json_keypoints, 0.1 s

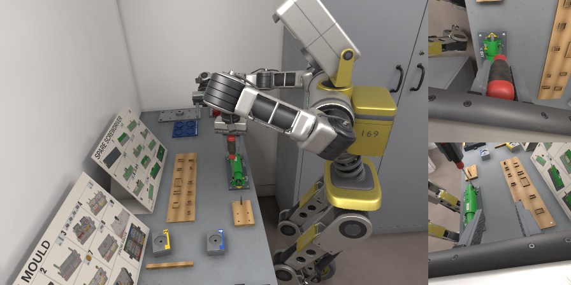R 544 -189 192, -21 86 -47, 97 24 0, 50. L 361 36 176, 0 0 -100, 100 5 0, 29. Base. Camera 128 903 758, 28 -81 -52, -96 -29 -7
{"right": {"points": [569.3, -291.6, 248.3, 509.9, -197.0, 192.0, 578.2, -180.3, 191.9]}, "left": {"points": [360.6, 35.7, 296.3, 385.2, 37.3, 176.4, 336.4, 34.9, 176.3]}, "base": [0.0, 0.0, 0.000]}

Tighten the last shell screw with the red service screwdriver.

{"right": {"points": [569.6, -291.6, 248.0, 510.2, -197.0, 191.8, 578.5, -180.3, 191.6]}, "left": {"points": [361.3, 36.3, 293.4, 379.7, 26.4, 173.4, 342.5, 46.3, 173.4]}}
